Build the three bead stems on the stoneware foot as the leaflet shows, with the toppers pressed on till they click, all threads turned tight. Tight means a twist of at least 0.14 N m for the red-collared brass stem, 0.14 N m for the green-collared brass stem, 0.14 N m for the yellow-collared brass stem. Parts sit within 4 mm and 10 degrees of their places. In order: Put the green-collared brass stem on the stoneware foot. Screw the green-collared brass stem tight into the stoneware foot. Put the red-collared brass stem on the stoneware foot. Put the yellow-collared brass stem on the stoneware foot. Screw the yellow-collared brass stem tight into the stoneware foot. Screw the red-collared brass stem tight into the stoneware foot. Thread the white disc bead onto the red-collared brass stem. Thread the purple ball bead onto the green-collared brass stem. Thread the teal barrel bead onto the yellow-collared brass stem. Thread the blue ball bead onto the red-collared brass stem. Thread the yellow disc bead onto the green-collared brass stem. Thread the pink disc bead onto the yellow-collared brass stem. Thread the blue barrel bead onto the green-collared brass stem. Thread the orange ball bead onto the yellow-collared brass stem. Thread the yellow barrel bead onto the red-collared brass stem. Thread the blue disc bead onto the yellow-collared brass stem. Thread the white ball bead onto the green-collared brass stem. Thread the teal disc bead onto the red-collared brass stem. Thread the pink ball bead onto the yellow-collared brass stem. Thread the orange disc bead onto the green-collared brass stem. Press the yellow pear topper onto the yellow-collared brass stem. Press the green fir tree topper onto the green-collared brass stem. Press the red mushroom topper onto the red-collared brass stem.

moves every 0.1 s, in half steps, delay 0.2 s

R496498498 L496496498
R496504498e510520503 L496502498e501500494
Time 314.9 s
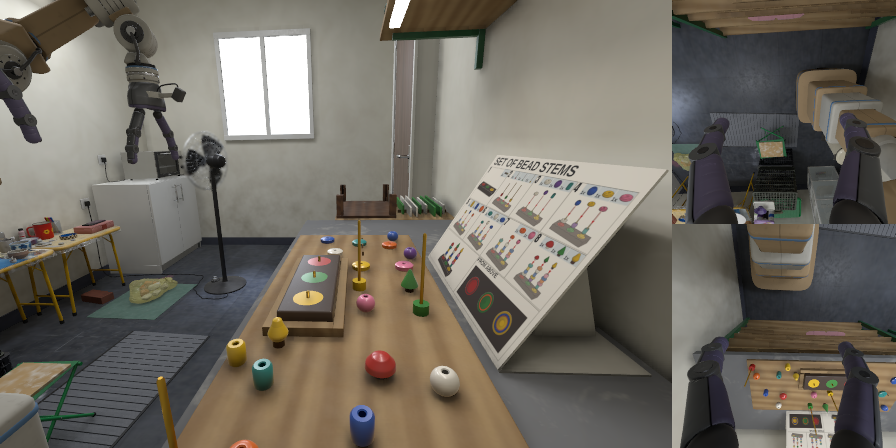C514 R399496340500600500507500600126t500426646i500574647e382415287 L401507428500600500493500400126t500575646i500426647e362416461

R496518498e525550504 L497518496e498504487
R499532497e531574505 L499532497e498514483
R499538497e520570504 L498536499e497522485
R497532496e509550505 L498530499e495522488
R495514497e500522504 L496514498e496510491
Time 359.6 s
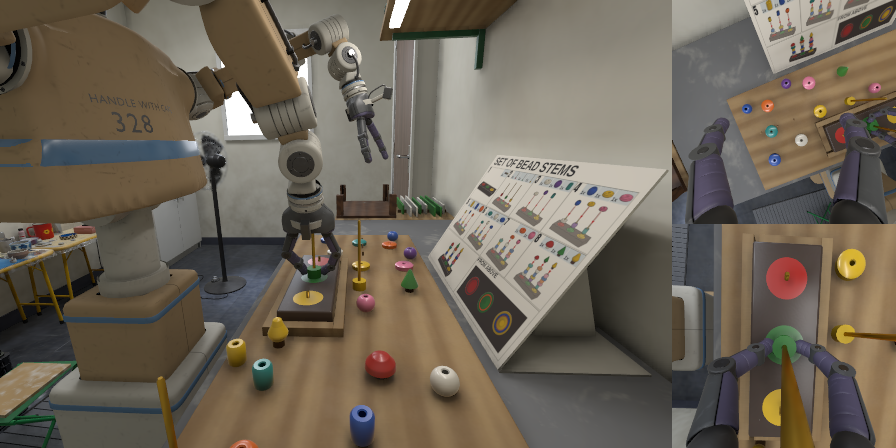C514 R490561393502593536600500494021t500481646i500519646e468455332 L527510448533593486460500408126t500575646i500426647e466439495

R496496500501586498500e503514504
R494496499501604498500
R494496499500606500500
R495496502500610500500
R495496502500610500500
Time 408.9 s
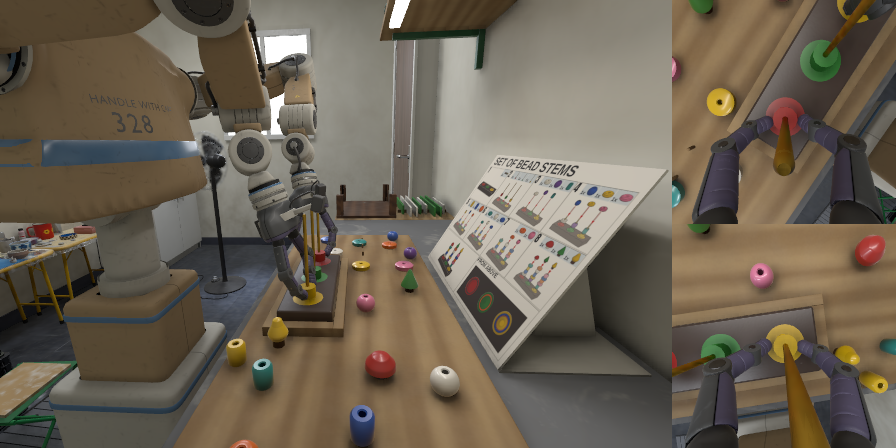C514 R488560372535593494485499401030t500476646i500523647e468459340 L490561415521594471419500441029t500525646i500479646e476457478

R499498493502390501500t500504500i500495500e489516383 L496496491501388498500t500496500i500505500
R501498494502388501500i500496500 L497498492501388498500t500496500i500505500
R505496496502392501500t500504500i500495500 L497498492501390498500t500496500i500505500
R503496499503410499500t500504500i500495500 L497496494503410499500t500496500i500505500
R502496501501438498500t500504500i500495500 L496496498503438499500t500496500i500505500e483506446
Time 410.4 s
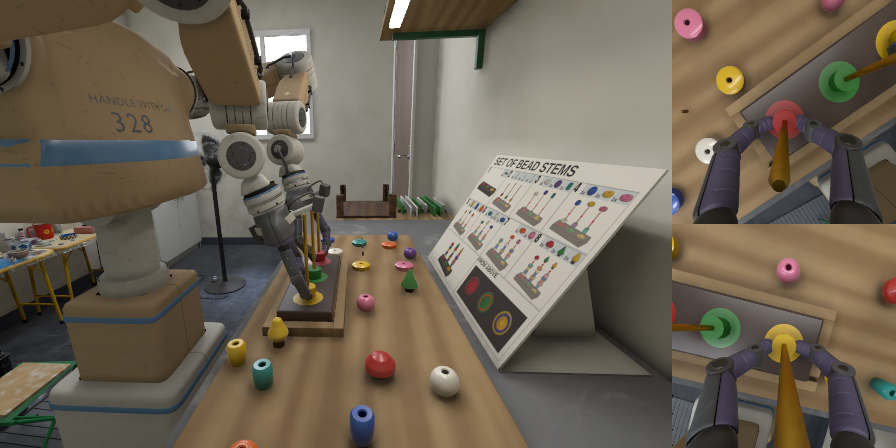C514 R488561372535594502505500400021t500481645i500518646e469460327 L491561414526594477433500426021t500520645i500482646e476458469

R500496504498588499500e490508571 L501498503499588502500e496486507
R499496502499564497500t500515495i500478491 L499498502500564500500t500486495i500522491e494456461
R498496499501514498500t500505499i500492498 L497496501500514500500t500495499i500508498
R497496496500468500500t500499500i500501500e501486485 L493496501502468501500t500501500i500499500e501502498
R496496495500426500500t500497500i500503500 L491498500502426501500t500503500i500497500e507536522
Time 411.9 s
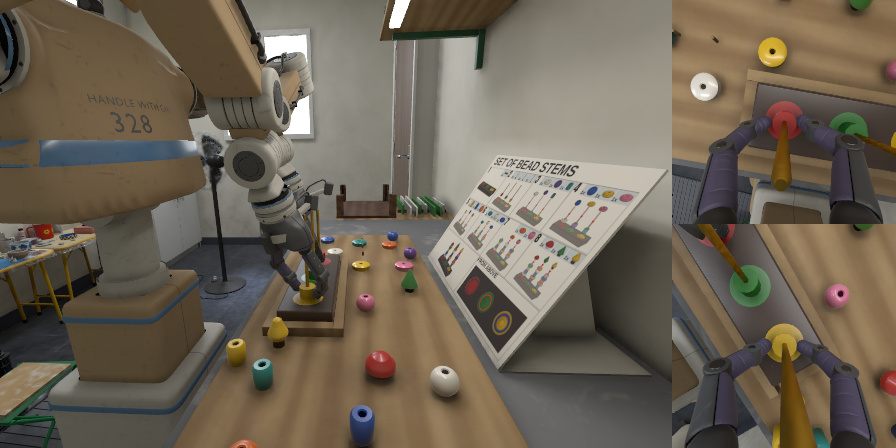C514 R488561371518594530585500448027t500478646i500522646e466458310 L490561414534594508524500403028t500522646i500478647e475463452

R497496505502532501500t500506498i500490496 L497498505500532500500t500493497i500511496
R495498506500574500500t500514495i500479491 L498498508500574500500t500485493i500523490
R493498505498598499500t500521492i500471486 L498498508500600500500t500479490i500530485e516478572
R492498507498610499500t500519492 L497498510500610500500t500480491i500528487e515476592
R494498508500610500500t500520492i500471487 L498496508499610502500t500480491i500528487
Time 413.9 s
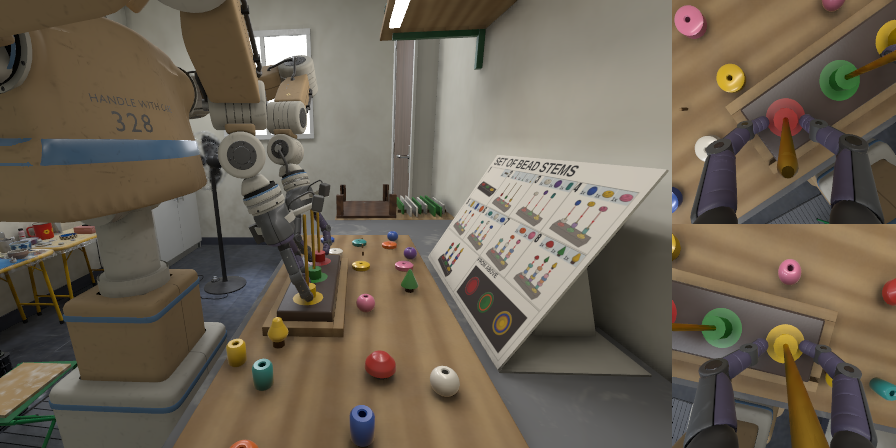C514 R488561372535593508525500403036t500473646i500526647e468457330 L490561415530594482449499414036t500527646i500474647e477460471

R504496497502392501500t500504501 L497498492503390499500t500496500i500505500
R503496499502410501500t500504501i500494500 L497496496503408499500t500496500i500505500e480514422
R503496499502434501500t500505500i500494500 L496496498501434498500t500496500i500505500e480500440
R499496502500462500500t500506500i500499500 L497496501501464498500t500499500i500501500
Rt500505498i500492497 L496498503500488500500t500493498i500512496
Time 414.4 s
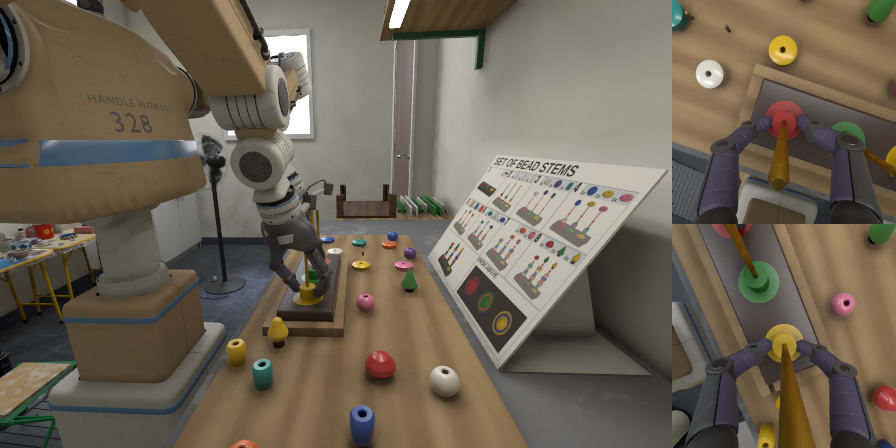C514 R488561371515593532591500459026t500479647i500521647e465458310 L490561414533594513536500407026t500522646i500480647e474464448

R498498504t500512495i500480492 L498498504t500485494i500522490
R499498502t500519491i500469485 Lt500480491i500529486
Rt500520491i500468485 Lt500480491i500527487
Rt500518493i500472488 Lt500479492i500528487
R497496501500512500500t500511496i500482493 L496496503500512500500t500480492
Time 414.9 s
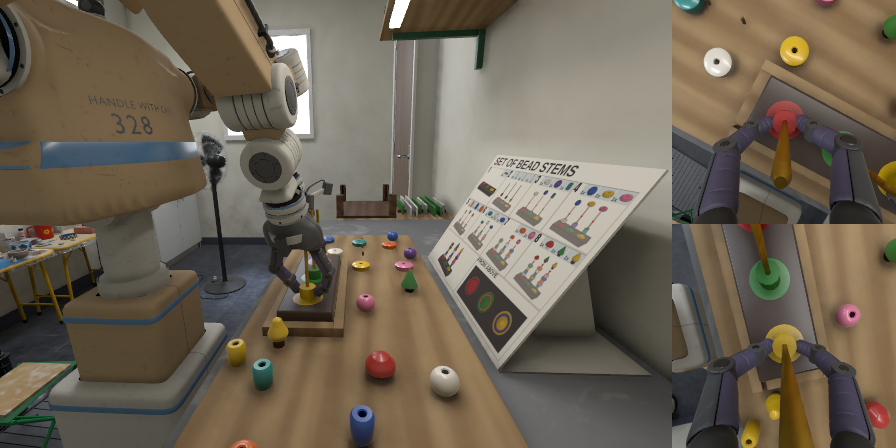C514 R488561371511593534595500469021t500481646i500519647e465458309 L490561414532594516545500411021t500520645i500482646e472463444

R495496502500534500500t500509497i500485495 L497496505500534500500
R494498503500562500500 L497498505500562500500
R493498505498588499500 L498498508500588500500
R493498505498604499500t500512496i500481493 L498498508500604500500e517476584
R494498508500610500500t500514494i500478491 L499498511499610502500e514476598
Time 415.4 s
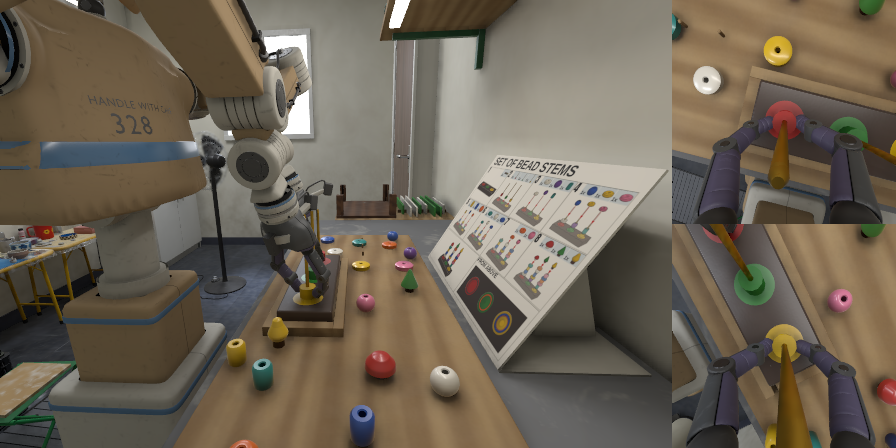C514 R488561371521593529580500441022t500481646i500519647e465458309 L490561414535593506515501401021t500520645i500482646e473462448

R495498509500610500500t500516494i500476490 L500498509499608502500e510488602
R498498508498612499500t500518493i500473488 L501498507499612502500e506510614
R498498508498612499500t500519492i500470486 L503498508500612500500
R501498507498614499500t500520491i500469485 L503498506498612499500
R500496504498600499500 L503498504497600501500
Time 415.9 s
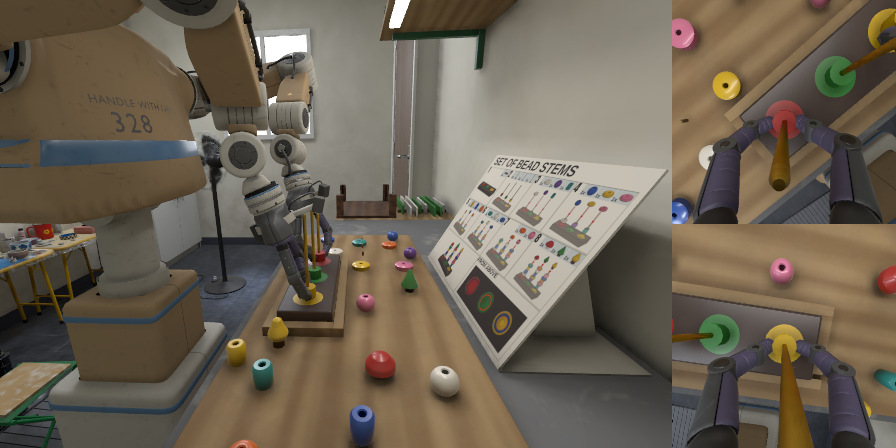C514 R488561372535594498495500400021t500481646i500519647e469460330 L491561415524594474426500433021t500520646i500482646e476458472

R500496504500578500500e490508558 L500498500499578502500e495462475
Rt500510496i500483494e492490537 L499498502t500490496i500515494e494448447
R496496498501490498500t500499500i500499500 L496496503502490501500t500501500i500501500e497476476
R495496497500444500500t500498500i500502500 L495498502502444501500t500502500i500498500e504524518
R496498495500412500500t500496500i500504500 L493500501500410500500t500504500i500496500e508544524
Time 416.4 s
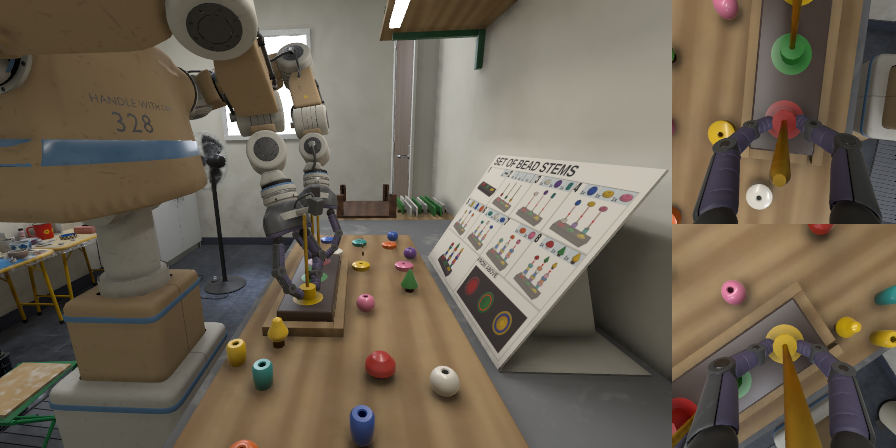C514 R488561372527593477436500423022t500481646i500520647e467463348 L491561415503593464400500491022t500520646i500482646e475453475

R497498494500396500500t500493500i500507500 L492498498500396500500t500506500i500494500e509546491
R497498492500390500500t500494500i500506499 L494496495501390498500t500507500i500494500
R498498490502390501500i500503499 L496496491501390498500t500503500
R498498490502390501500e494514375 L494498490501388498500
R501496494502388501500t500505500i500495500e487530378 L496498491503386499500t500496500i500505500
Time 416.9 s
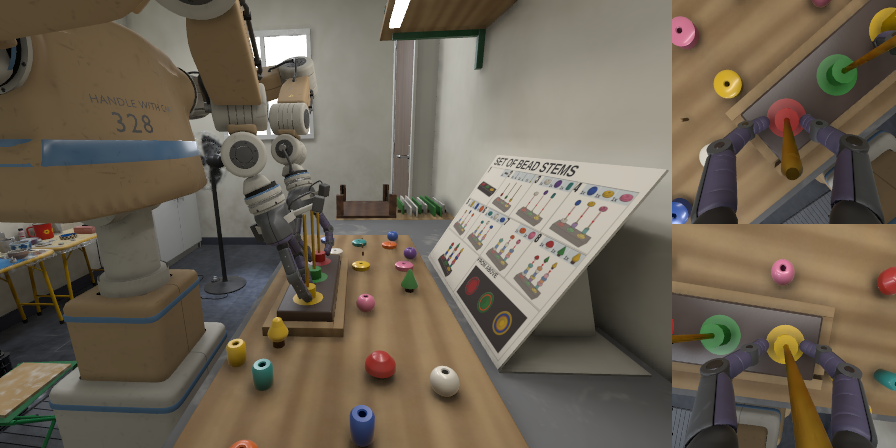C514 R488561372535593504515499401037t500474646i500527647e468457334 L491561415528593478440499420036t500528646i500475646e477460474

R503498495502390501500i500496500 L497496492503390499500t500496500i500505500
R504496497502402501500i500496500 L498496495501402498500t500496500
R503496499500422500500t500505500i500496500 L496496498501422498500t500496500i500505500
Ri500496500 Lt500496500i500505500e489502465
R497498501500508500500t500499500i500496500 L498498504500510500500t500496500i500505500
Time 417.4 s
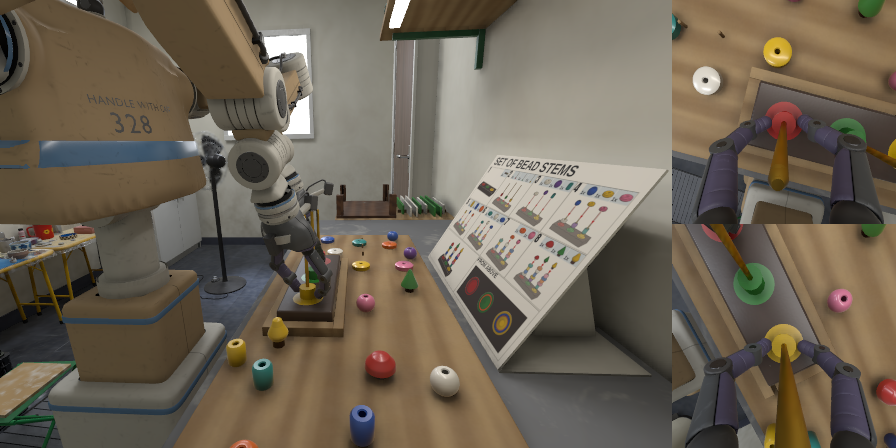C514 R488561371517593531588500453028t500478646i500523646e465460309 L491561414534593510530500405029t500524646i500478646e474464450

R495498502500556500500t500499500i500496501 L497498505500556500500t500497499i500505498
R493500505500588500500t500502499i500499500 L496500507500588500500t500490496i500516493
R494498508500604500500t500510497i500489496 L498498508500604500500t500483493i500526488
R494496508498610499500t500518494i500478490 L500498509499610502500t500481492i500528487e513482595
R496496507498614499500t500522491i500471485 L501498507499614502500t500481492i500528487e508486601
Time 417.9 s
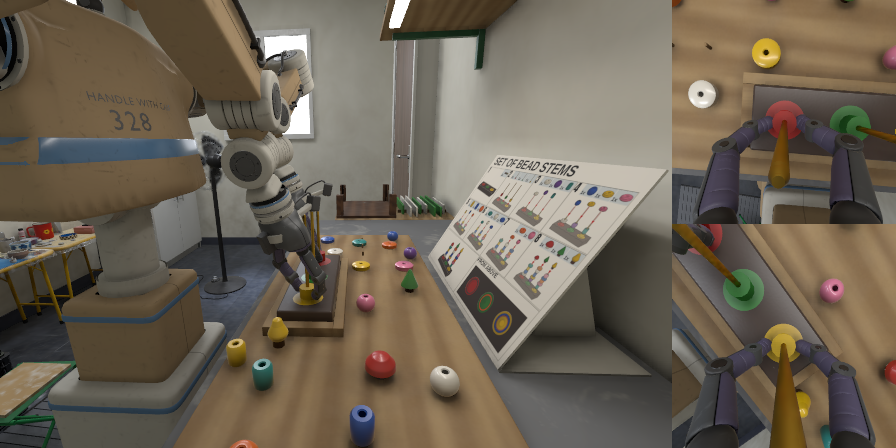C514 R488561371525594524568500427025t500479646i500520647e466460310 L490561414536593499497500400022t500520645i500482646e475462453

R498498508498612499500i500472486 L501496507499612502500
R499496506498612499500i500471486e501506614 L502496505500612500500
R499496506498612499500 L502498505500612500500
R500496504498598499500e490508583 L501496503499598502500e497494528
R501496503498578499500 L500498500499578502500e496470478
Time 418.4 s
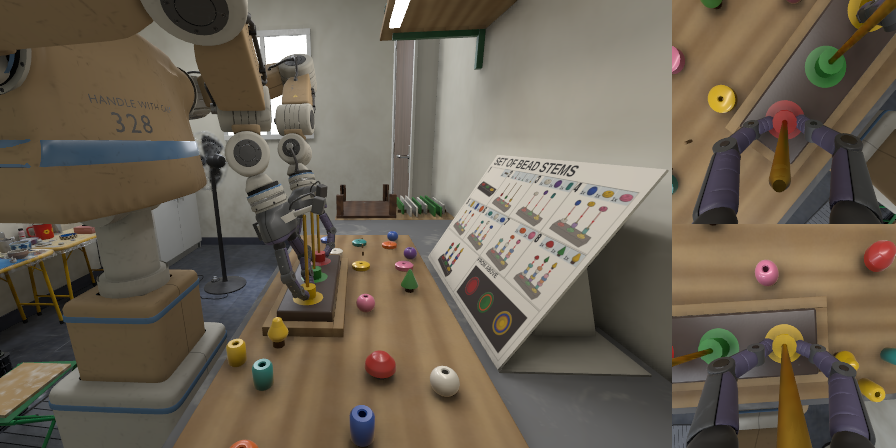C514 R488561372534594491474500403021t500481646i500519646e469462335 L491561415518594470413501450021t500520645i500483646e476458476

Rt500510496i500484494e494496533 L497496501t500490497i500515495e494458456
R496496498501490498500t500499500i500499500 L495496502500490500500t500501500i500501500e497480485
R496496495500444500500t500498500i500502500 L493498501500444500500t500503500i500498500e504522518
R496496495500412500500t500496500i500504500 L491498500502410501500t500504500i500497500e508540520
R497498494500396500500t500494500i500506500 L492498498502394501500t500506500i500495499e509544491
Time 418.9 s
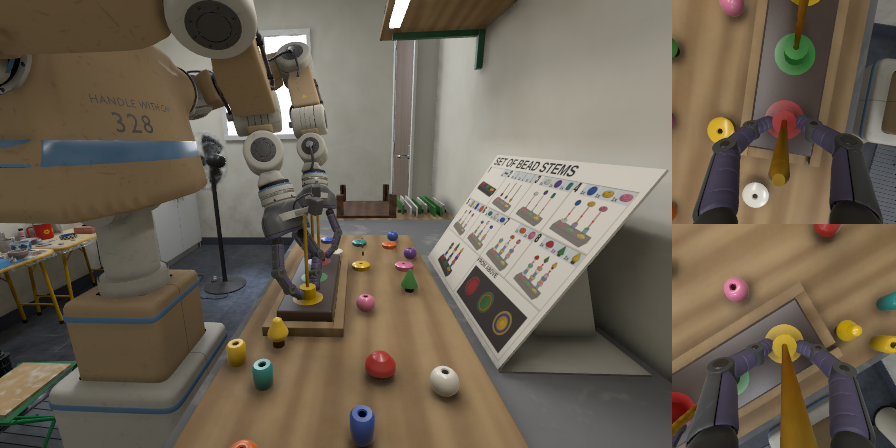C514 R488561372530593480444500417024t500480646i500520647e467462347 L491561415507593465402500481024t500521645i500481647e475452475

R497498492502388501500t500494500i500505500 L494498495500388500500t500504501i500494500e508532455
R498498490502388501500 L496498491501386498500i500495500
R499498493502390501500i500501500e493512381 L496498491501388498500
R499498493502388501500t500504500i500495500 L497496492501386498500t500495500i500504500
R501498494502388501500 L497496494501386498500
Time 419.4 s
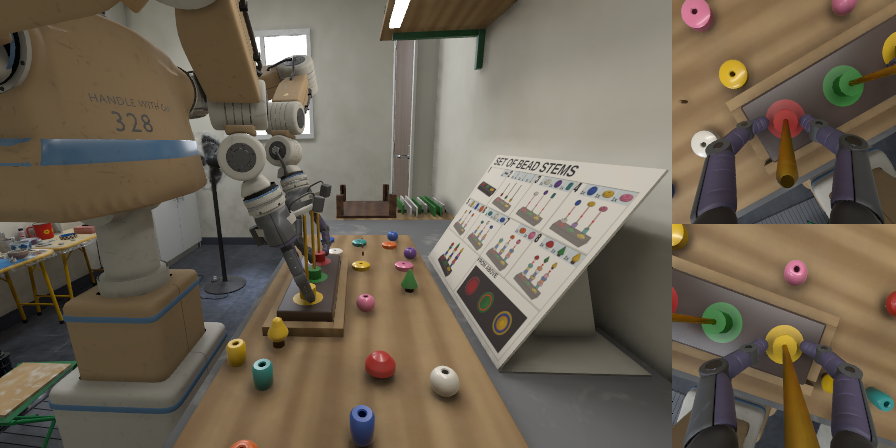C514 R488561372534593511534499406037t500473646i500527647e468457327 L490561415532594484457499410036t500527646i500474646e477460469

R504496497502400501500t500504500i500495500 L497496496501398498500t500495500
R503496499502422501500t500504500i500495500 L496496498503420499500t500495500i500504500
R501496503t500504500i500495500 Lt500495500i500504500e487500464
R498498504500510500500t500504500i500495500 L498498504500510500500t500501500i500504501e498486499
R495498504498556499500t500504499i500493498 L498498508500554500500t500492497i500510497
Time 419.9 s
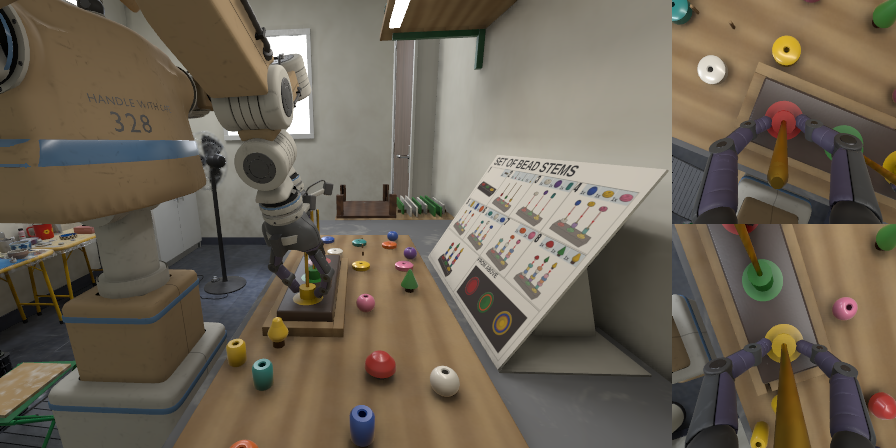C514 R488561371513593533593500463026t500478646i500521647e465459309 L490561414532594514539500408026t500521646i500479646e474465447

R493498505498588499500t500512496i500483493 L497498510500588500500t500485494i500521492
R495498506500604500500t500519492i500473487 L498498508500604500500t500478490i500528486
R494496508501612498500t500519492i500471486 L498498508500612500500i500526487
R496496507498612499500t500520491i500470486e515502605 L498496508499612502500t500478491i500527487
R498496508498610499500i500471486 L500496509499610502500
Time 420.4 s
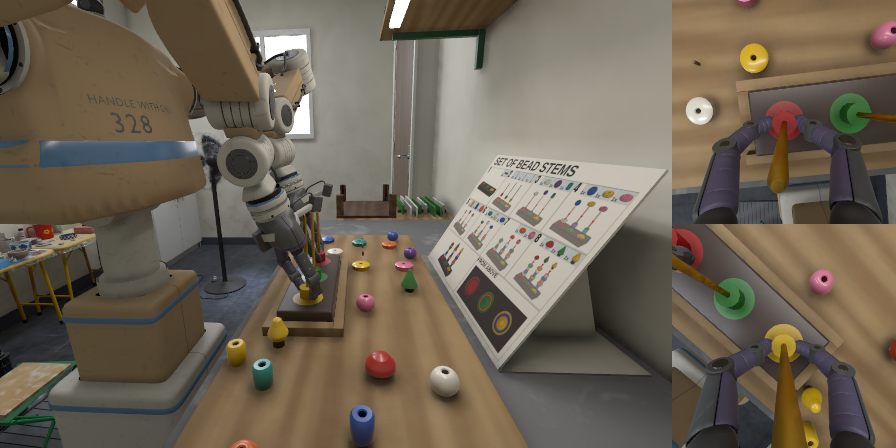C514 R488561371530594519551501414021t500480646i500518646e467460314 L491561414535593492476501403021t500519646i500482646e475460457

R498496508498610499500 L501496507499612502500
R501496507498614499500 L502496505498614499500e495496556
R502496505500602500500e491516581 L502496505498602499500
R500496504500578500500e489502560 L501498503497578501500e495466479
Rt500510496i500484494 Lt500489496i500515494e494458456
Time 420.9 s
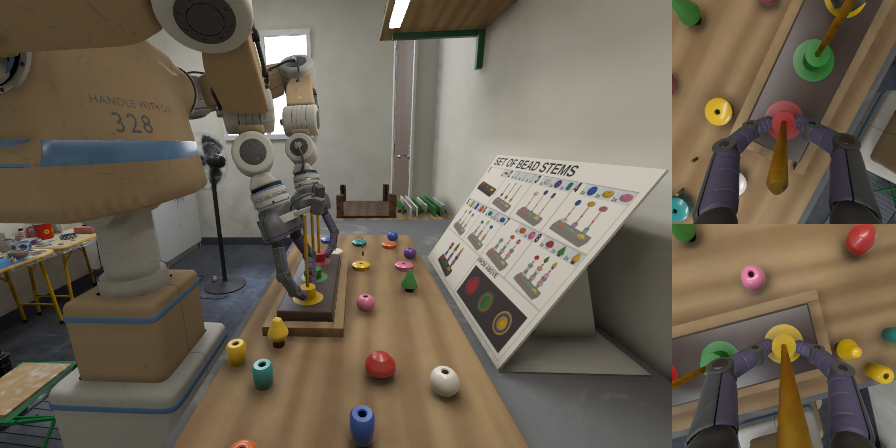C514 R488561372532593484457500410021t500481645i500518646e468463340 L491561414512593467406500466021t500519646i500482646e476458478

R498496499500492500500t500499500i500499500 L496496503500492500500t500501500i500501500e497482480
R497496496500446500500t500498500i500502500 L495496502503446499500t500503500i500498500e504522518
R497496494500412500500t500496500i500504500 L493498501502412501500t500504500i500497500e508540520
R497498494500394500500t500494500i500506499 L494498499500394500500t500506500i500495500e509546496
R497498492500388500500t500494500i500506499 L494496495501388498500t500505500i500495500
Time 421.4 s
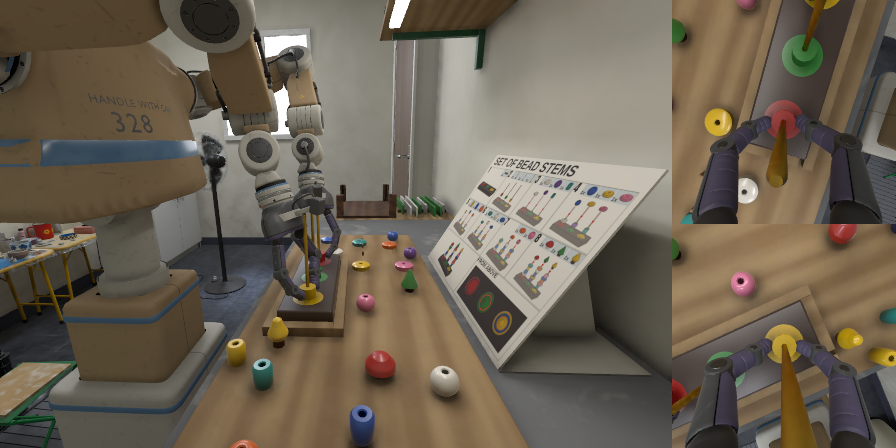C514 R488561372532593484457500410026t500479646i500521647e467462345 L491561415512593466406500467026t500521646i500479647e475454476

R497498492502388501500t500497500i500504500 L496496491501388498500
R498496490502388501500e492504378 L496498491501388498500
R500498491502388501500t500504501i500496501e485512386 L496498491501386498500t500495500i500505500
R503498495502390501500 L497496492503388499500t500495500i500505500
R503496499502400501500t500504500i500495500 L498496495503400499500t500495500
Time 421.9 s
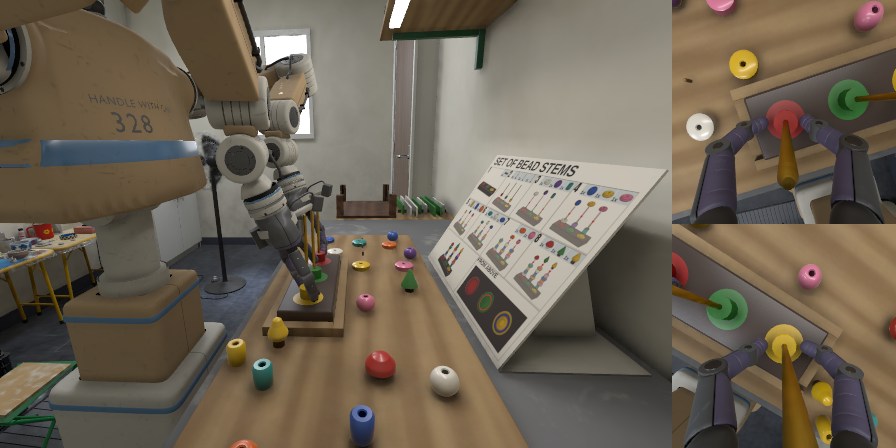C514 R488561371530594518552499415037t500473646i500527646e468458321 L491561415534594491477499403036t500527646i500474646e477461464

R502496501502420501500t500506500i500494500 L497496496501420498500t500495500i500505500
R500498500500448500500t500506500i500494500 L496498500500448500500t500495500i500505500e488506462
R499498502500476500500t500505500i500494500 L496498503500476500500t500499500i500501500
Rt500505498i500493497 Lt500492497i500511496
Rt500512495i500482492 Lt500484493i500522490
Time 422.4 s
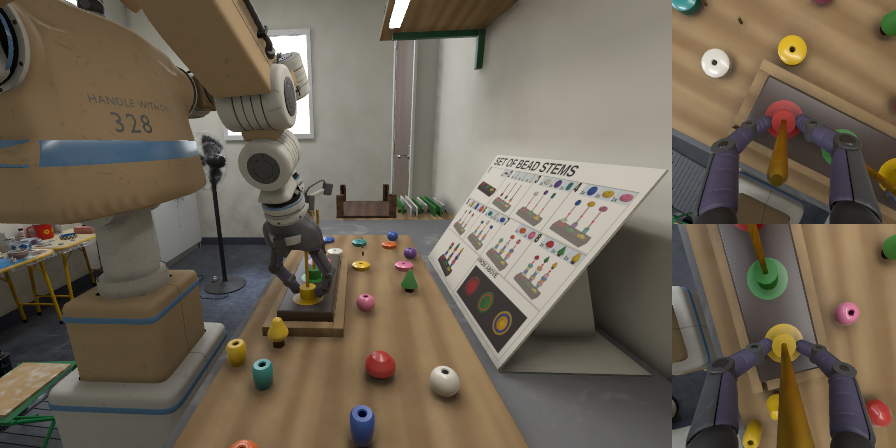C514 R488561371511593534595500468025t500479647i500521647e465458309 L490561414531594516545500411025t500521647i500479647e473465445

Rt500519491i500472486 Lt500479490i500529486
Rt500520491i500470486 Li500527487
R497496501500504500500t500520491 L499496502500504500500t500479491i500528487
R496496503500522500500 L498496504500524500500
R495496504500546500500 L497496505500548500500
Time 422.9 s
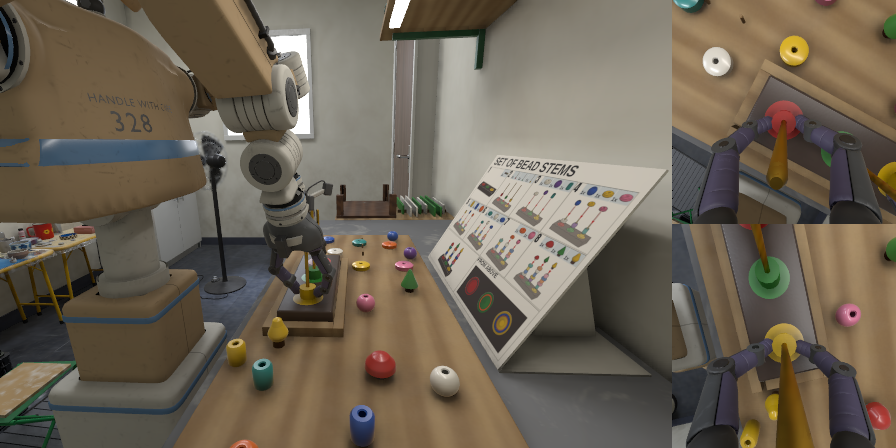C514 R488561371511593534595500468021t500481646i500519646e465458309 L490561414532594516545500411021t500519645i500481646e473465445

R494496503498576499500t500517493i500474489 L496498507500576500500
R493496505498598499500t500511496i500483494 L497498510500598500500
R494496508498610499500t500513495i500481493 L497496510500610500500
R495498509500612500500t500515494i500478491e516504594 L499498511500610500500
R498498508501612498500t500518493i500475489e511504608 L500498509499610502500e504488604
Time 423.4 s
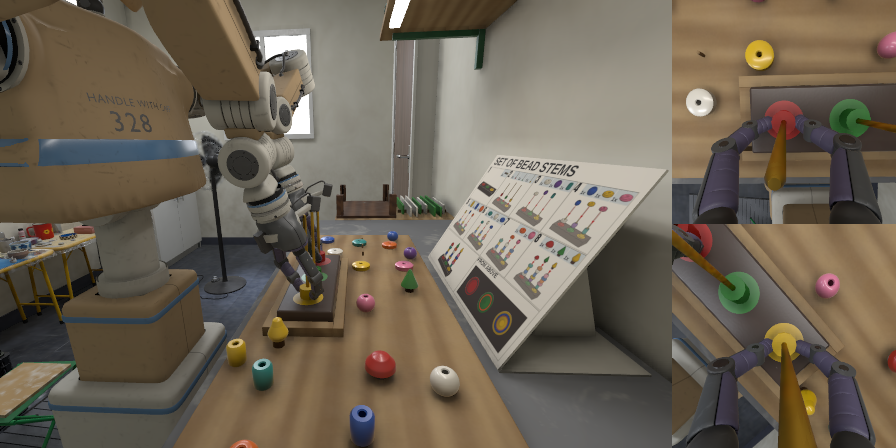C514 R488561371528594521560500420022t500481646i500519646e466459313 L490561414535594495486500401021t500519645i500481646e475461455

R498496508499614497500t500519492i500472487 L502498510499612502500e499492592
R501496507498612499500t500520491i500471486 L503498508499612502500e496496572
R502496505500610500500 L503496506500608500500
R500496504500590500500i500470486e490510567 L503498504498590499500e496484507
R501496503498562499500t500515494i500477490 L502498501499562502500t500485494i500522491e494456461
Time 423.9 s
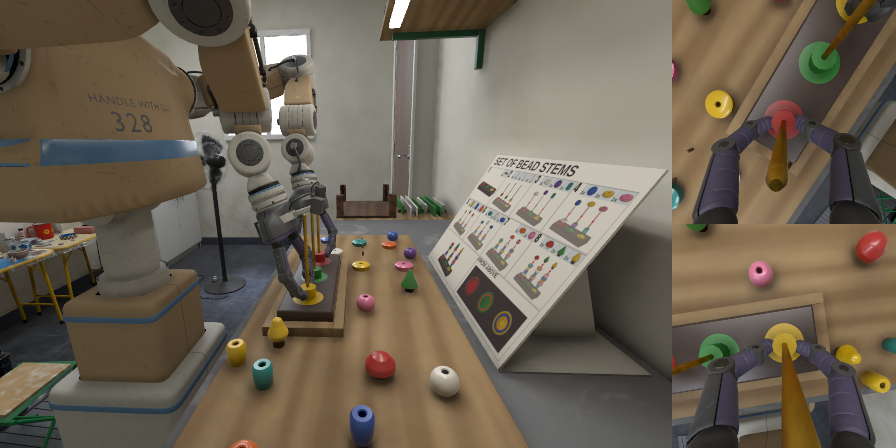C514 R488561372533593488466500406021t500481646i500519646e468462338 L491561415515594468409500458021t500519645i500481646e476458477

R498496499498514499500t500505499i500492498 L499496502500514500500t500495499i500508498
R497496496501468498500t500499500i500501500 L496496503500468500500t500501500i500499500e500500500
R497496494502426501500t500497500i500503500e506474454 L493498501500426500500t500503500i500497500e507538526
R497498492502402501500t500495500i500504500 L494498499502400501500t500505500i500495500e510552512
R496498491502392501500t500493500i500505500 L496498495502392501500t500506500i500494500
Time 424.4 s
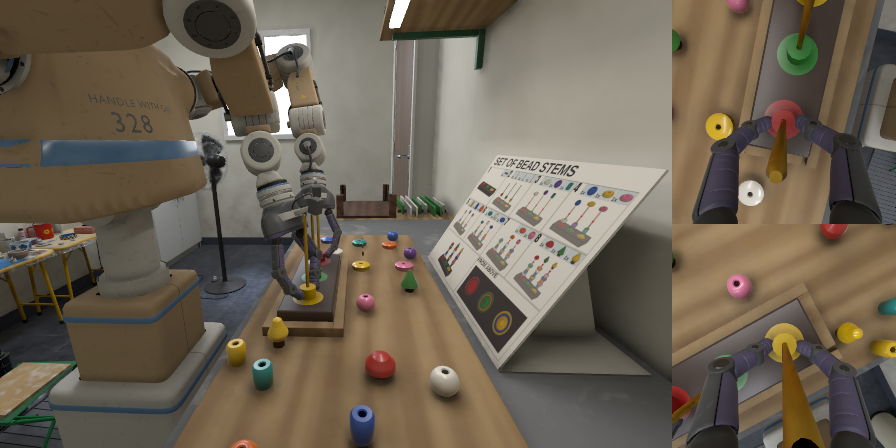C514 R488561373531593482450500414025t500480646i500521647e467462347 L491561415509593465403500474024t500521646i500480646e475453475

R496498491500390500500t500495500 L495498493501390498500i500496500
R498498490500390500500e496504383 L494496490501390498500
R501498494502388501500t500505500i500494500e490520377 L496496491501388498500t500495500i500504500
R503498495502386501500t500505500i500494500e484530385 L497496492501386498500t500495500
R505496496502392501500t500505500i500494500 L497498492501390498500t500495500i500504500
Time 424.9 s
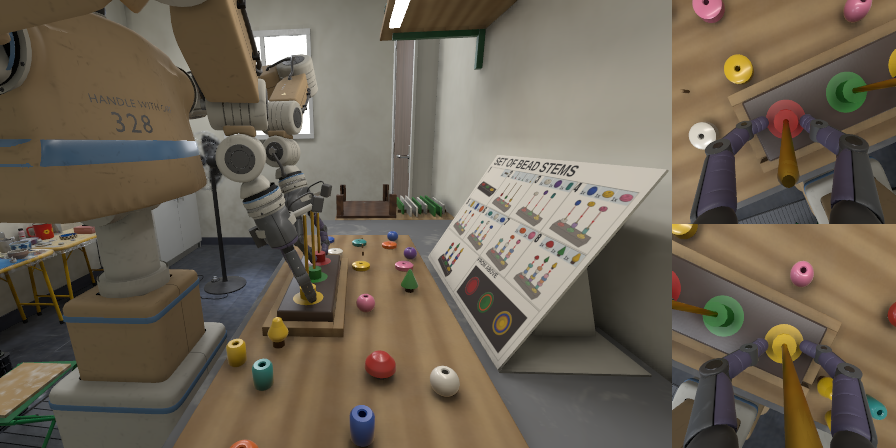C514 R488561372532594514543499410036t500473646i500526647e468458325 L490561415533594487466499406036t500527646i500474646e477461467

R501498498502410501500t500505500i500494500 L497498496503410499500t500495500i500504500
R502496501502438501500t500502500i500494500 L496498500502440501500t500501500i500504500e485508451
R498496504500486500500t500503499i500494498 L496498503500486500500i500504500
R495498504500534500500t500511496i500483493 L497498505501532498500t500495499i500505499
R493498505500574500500t500519492i500474487 L499498506500574500500t500486496i500516494
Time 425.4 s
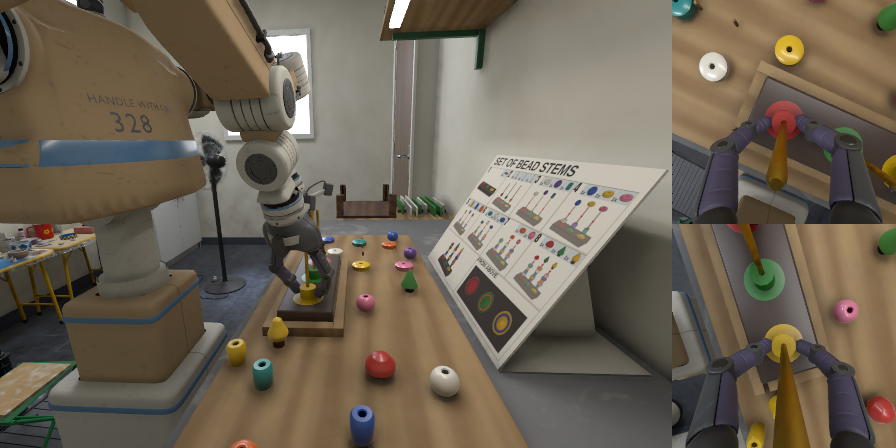C514 R489561371513593533593500464024t500479646i500519648e465460307 L490561414532594514540500409026t500522646i500479647e473464446

R493498505500596500500t500520491i500471485 L498498508500598500500t500479492i500526488
R493496505498610499500t500520491i500470485 L498496508500610500500t500480491i500528486
R495496506498612499500 L498498508499612502500t500479491i500529486e511482603
R496498507498614499500 L500496509499614502500i500528487e505484607
R496498507498612499500e506504614 L501496507498612499500e500498599
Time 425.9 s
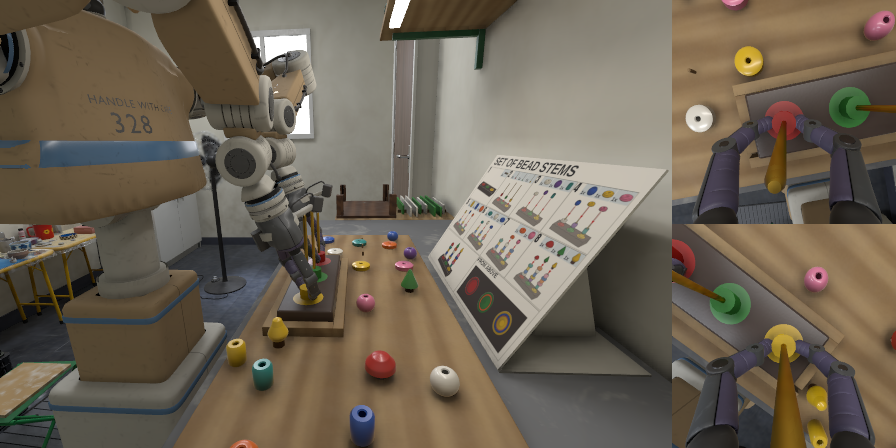C514 R488561371532594516543500410021t500481645i500518646e467462315 L490561414534594489467501406021t500519646i500482646e476460459

R499496506498612499500e498504607 L502498505498610499500
R499496506498608499500e491504599 L502496505499608502500
R500496504498592499500 L501496503499592502500e496484507
R500496504498564499500t500515494i500477490e490506549 L501498503500564500500t500485494i500522491e494454456
R497496501500516500500t500505498i500492497 L499496502500516500500t500495499i500508498
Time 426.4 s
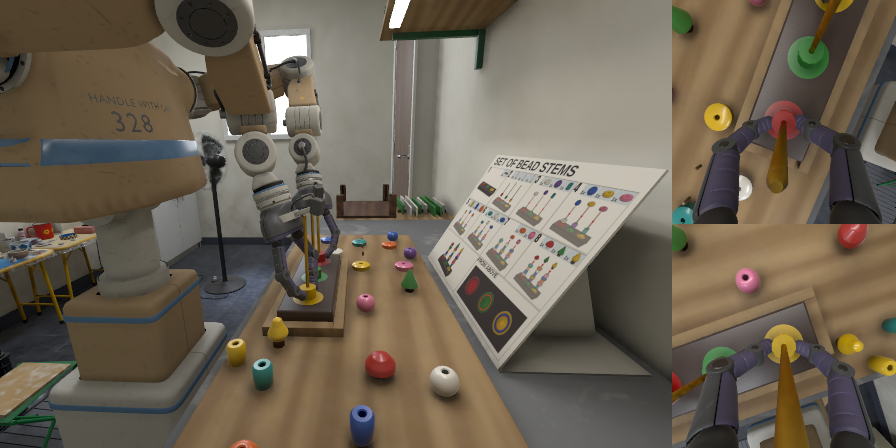C514 R488561372531593482450500413021t500481645i500518646e468463341 L491561415509593466404500474021t500519646i500481646e476458479

R496496498500466500500t500499500i500501500 L496496503500468500500t500501500i500499500e500500500
R496496495500426500500t500497500i500503500 L493498501500426500500t500503500i500497500e507536526
R497496496500402500500t500495500i500505500 L493498501500402500500t500505500i500496500e509548514
R497498492500390500500t500493500i500507499 L495496497501390498500t500506500i500494500e509540475
R498498490502392501500t500496500 L495496493501390498500t500505500i500495500
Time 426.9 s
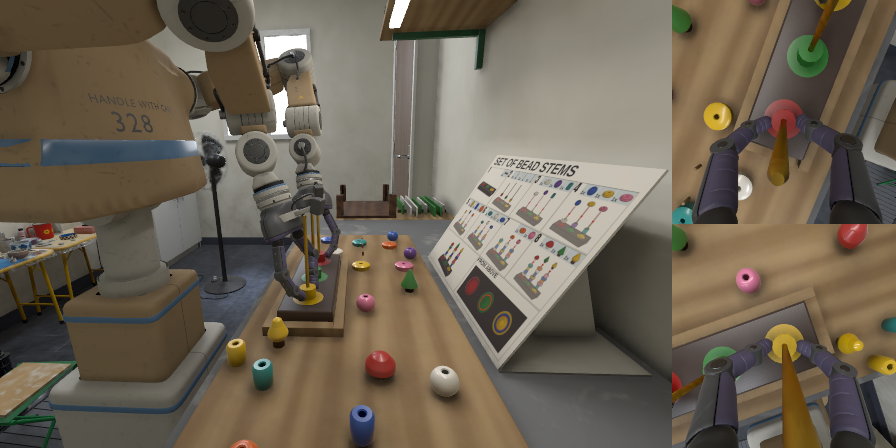C514 R488561372533593488467499406027t500478645i500522647e468462343 L490561415515593468410499457026t500522646i500479646e476455477

R498498490502390501500i500503500 L494496490501388498500i500497500
R499496493502388501500t500504501i500496501e488508385 L496498491501388498500t500495500i500505500
R501498494502390501500i500496501 L497498492503390499500t500495500i500505500
R504498497502392501500t500504500i500495500 L497498494500390500500t500495500
R503496499503410499500t500506500i500494500 L497496496500410500500t500495500i500505500
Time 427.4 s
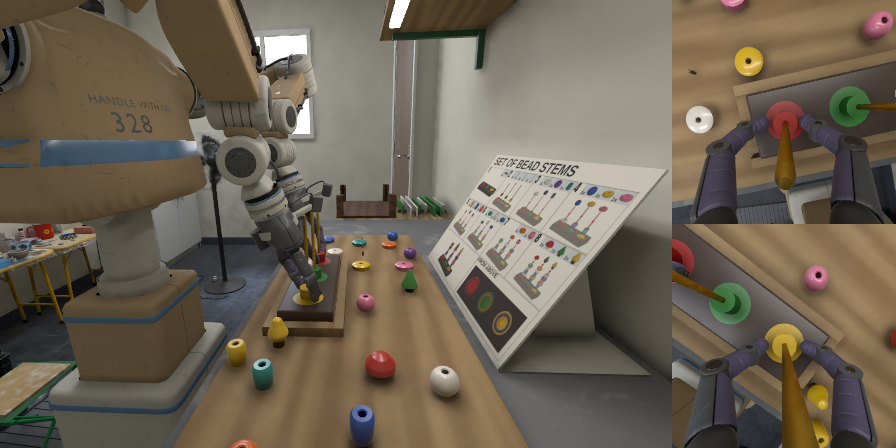C514 R488561372528594521560500420034t500475646i500525647e467459318 L491561414535593495486500401032t500524646i500476646e476462461

R502496501502436501500t500506500i500494500 L496498498500438500500t500495500i500505500e484504449
R499496502500484500500t500505500i500495500 L496498503501486498500t500499500i500501500
R496498503500534500500t500504498i500493497 L497498505501534498500t500493497i500511496
R494498503500574500500t500512495i500482493 L498498508502572501500t500485493i500522490
R495498506498598499500t500519491i500472487 L498498508502598501500t500479490i500529486
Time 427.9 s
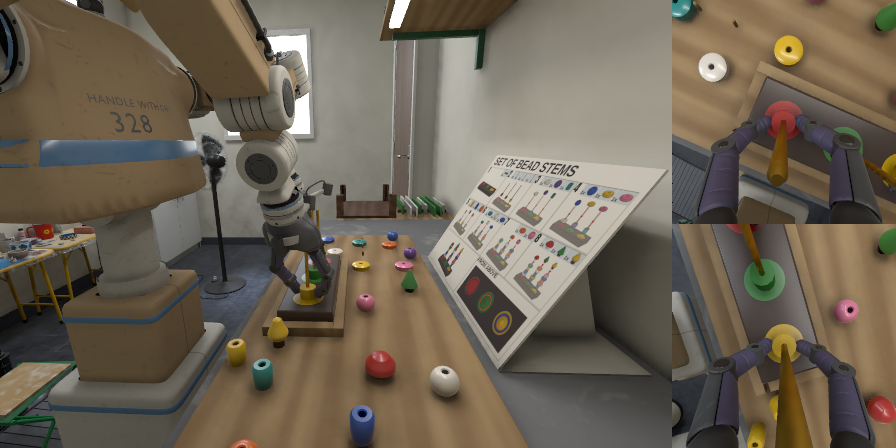C514 R488561371515593533591500459024t500480647i500520647e465459308 L490561414534593512535500406025t500521647i500479647e473464446

R495498506498608499500t500521491i500471486 L498498508500610500500t500480491
R496498507498612499500t500521491i500471486e517502597 L498496508497614501500
R496496507500614500500e512504610 L500496509499612502500t500480492
R499496506500612500500 L501496507499610502500
R499498506498614499500 L502496505500614500500
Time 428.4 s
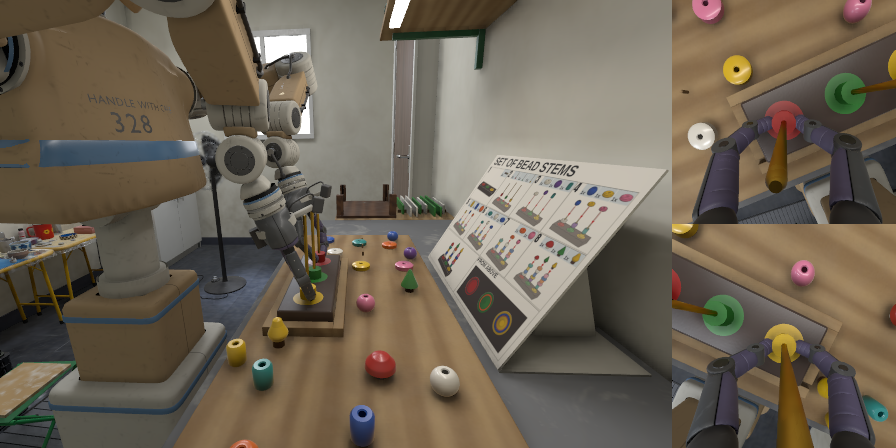C514 R488561372534594509525500403021t500481646i500518646e468461322 L490561414531593482449500414021t500519645i500482646e477460465

R500496504498608499500 L502496505498608499500
R500496504498592499500e490508571 L501498503497592501500e496484512
R499496502501562498500t500516494i500477491 L502498501499564502500t500485494i500521491e494452456
R498496499501512498500t500505498i500492497e496490512 L499496502500514500500t500495498i500508498
R497496496500468500500t500499500i500501500 L496496503501468498500t500501500i500499500e500500500
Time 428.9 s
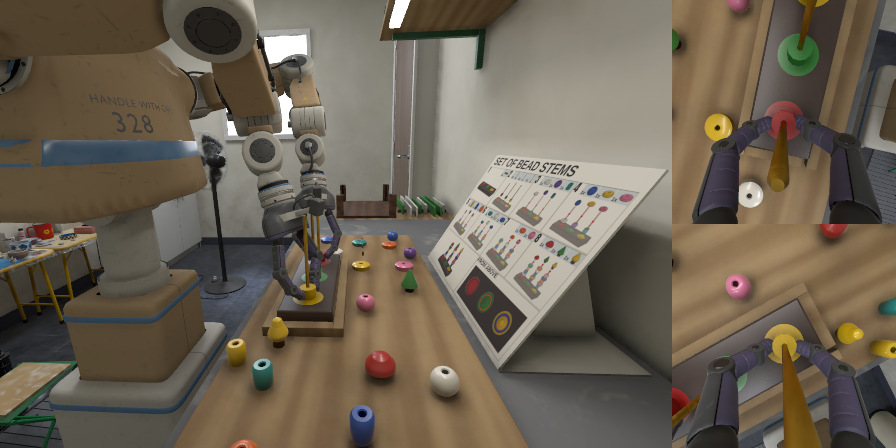C514 R488561373528593478439499421021t500482646i500519646e468464345 L491561415505593464401499486021t500519646i500481646e476458479

R497496494500426500500t500497500i500503500 L493498501500426500500t500503500i500497500e507536522
R497498494500402500500t500495500i500504500 L494498499502402501500t500505500i500496500e509544509
R497498494502390501500t500493500i500506500 L495496497500390500500t500506500i500494500
R497498492502390501500t500495500 L495496493501390498500i500495500
R497498492502388501500i500503500e496502383 L496496491501390498500
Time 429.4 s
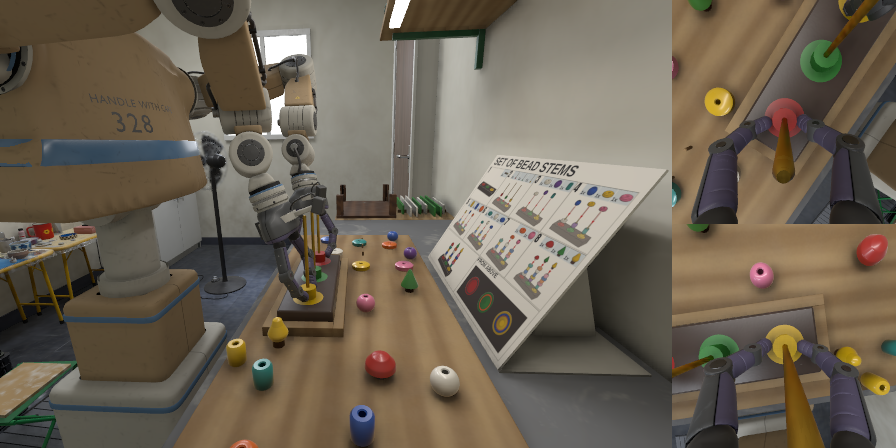C514 R488561372535593494485499401030t500477646i500523647e468459340 L491561415520594471420499440030t500524646i500477646e476458477

R497498492502388501500t500505500i500494500e490516382 L496498491501388498500t500496500i500504500
R501498494502390501500t500505500i500494500 L497496492503390499500i500504500
R504496497502394501500t500505500i500494500 L497496494503392499500t500495500
R503496499502410501500t500505500i500494500 L496498495501408498500t500496500i500504500
R502496501502434501500t500505500i500494500 L496498498501434498500t500496500
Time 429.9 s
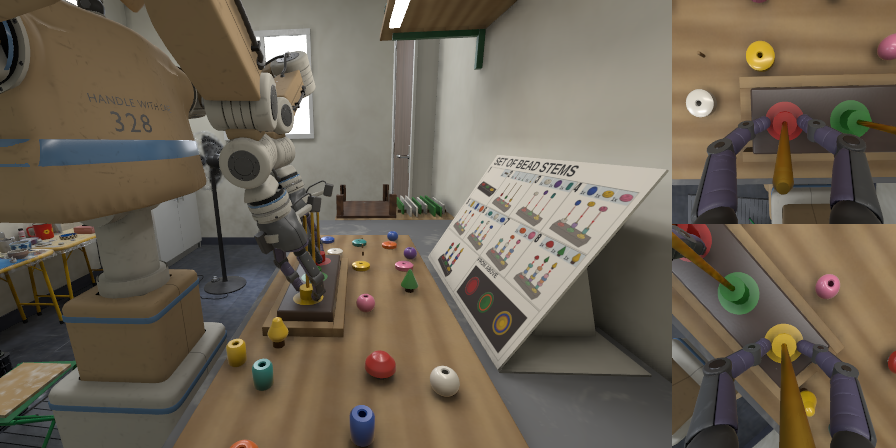C514 R488561371523594526575500434028t500477646i500522647e467459314 L491561414535594502506500400029t500523646i500477646e476462456

R499498502500464500500t500503499i500494498 L497498501500464500500t500501500i500504500e489504469
Rt500511496i500483493 Lt500496499i500505499
R498498504500498500500t500518492i500473487 Lt500488496i500515495
Rt500520491i500470485 Lt500480492i500525489
R496496503501504498500t500520491i500470485 L498498504500504500500t500480491i500527487
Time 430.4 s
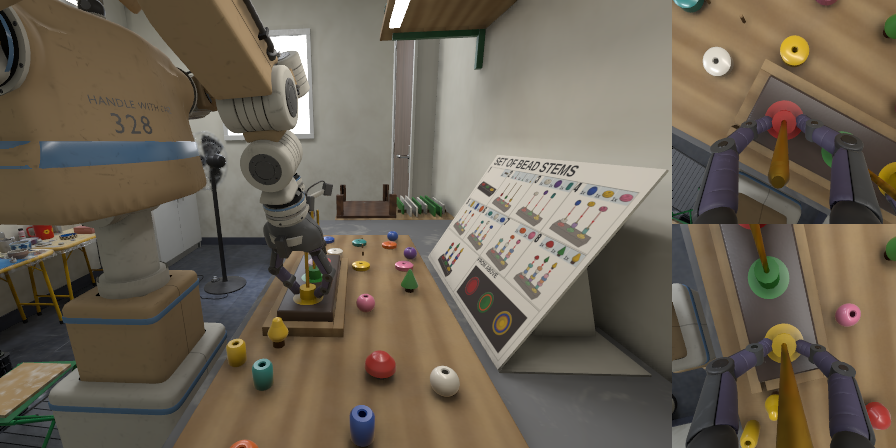C514 R488561371511594533595500468023t500480646i500519647e465459309 L490561414532594516545500411024t500521646i500480646e472464444

R496496503500522500500i500470486 L498496504500522500500t500479491i500528487
R495496502500546500500t500517493i500473488 L497496505500546500500
R494496503500576500500i500474488 L496496507500576500500
R493496505500598500500e513500548 L497496510500598500500
R494496508498608499500t500518493i500473488e518500577 L497498510500610500500
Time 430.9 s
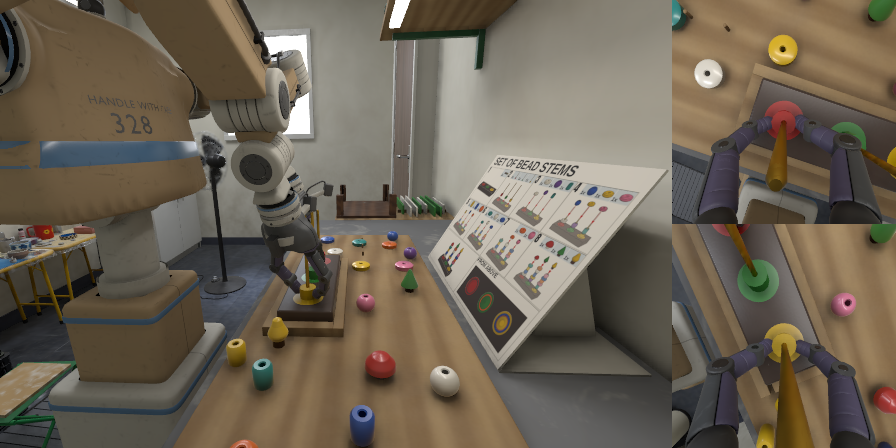C514 R488561371519593530585500448021t500481645i500518646e465459309 L490561414534594509524500403021t500519645i500481646e473463447

R495496509498610499500t500520492i500470486e517504597 L499498511500612500500
R496496507500612500500e511510603 L500496509499612502500
R498496508500612500500 L502496510499612502500e501512605
R499496506498614499500 L503498508500614500500e497516591
R499496506498610499500 L503498506498608499500
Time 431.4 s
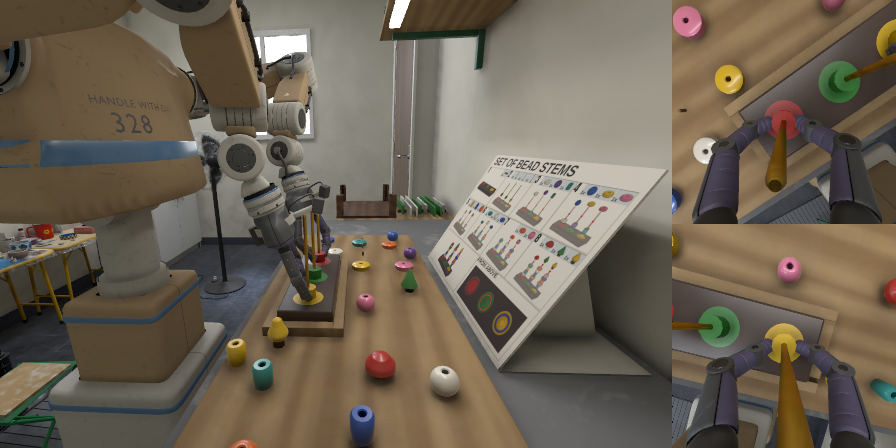C514 R488561372535594502505500400021t500481646i500518646e469460328 L490561414526594477433500426021t500519645i500481646e477459469

R500496504499592497500e491510570 L503498504497590501500e496476500
R499496502501562498500t500515494i500477490 L502498501499562502500t500485494i500521491e493436444
R498496499500512500500t500505498i500492497 L501496503500514500500t500495499i500508498
R497496496500466500500t500499500i500501500e501484485 L496496503501468498500t500501500i500499500e500500500
R496496495500426500500t500497500i500503500 L493498501500426500500t500503500i500497500e506538528
